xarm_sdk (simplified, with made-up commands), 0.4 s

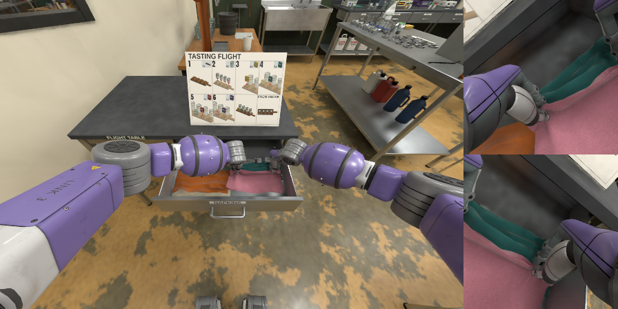R 558 -185 748, -13 0 -99, 99 0 -13, 0, tips 15 34 124, 21 47 124, 4 45 124, -13 47 121. L 553 -24 748, -14 0 -99, -99 0 14, 0, tips 15 -36 125, 22 -50 125, 5 -48 126, -12 -47 122. Base. Head 0 50. Camera 155 0 1330, 64 0 -77, 0 -100 0
right.set_servo_cartesian([557.6, -184.9, 747.7, -172.3, -0.1, 89.9])
right.set_gripper_position(0)
right.move_thumb(15.2, 33.6, 124.1)
right.move_index(21.4, 46.8, 124.5)
right.move_middle(3.7, 44.8, 124.0)
right.move_ring(-12.7, 46.9, 121.5)
left.set_servo_cartesian([552.7, -24.0, 748.2, 172.2, -0.3, -89.9])
left.set_gripper_position(0)
left.move_thumb(14.9, -35.6, 125.2)
left.move_index(21.5, -50.0, 125.4)
left.move_middle(4.6, -47.8, 125.6)
left.move_ring(-12.4, -47.2, 121.6)
base.move(0.0, 0.0, 0.0)
head.move(-0.1, 49.9)

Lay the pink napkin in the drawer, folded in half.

right.set_servo_cartesian([559.6, -184.7, 750.9, -172.3, -0.1, 89.9])
right.set_gripper_position(357)
right.move_thumb(15.1, 17.8, 124.0)
right.move_index(21.5, 73.4, 125.7)
right.move_middle(4.5, 72.8, 125.4)
right.move_ring(-12.5, 71.6, 122.4)
left.set_servo_cartesian([554.6, -24.3, 751.7, 172.2, -0.3, -89.8])
left.set_gripper_position(362)
left.move_thumb(15.3, -15.9, 124.4)
left.move_index(21.0, -76.1, 125.0)
left.move_middle(3.8, -72.6, 125.5)
left.move_ring(-13.2, -74.9, 122.4)
base.move(0.2, 0.0, 0.0)
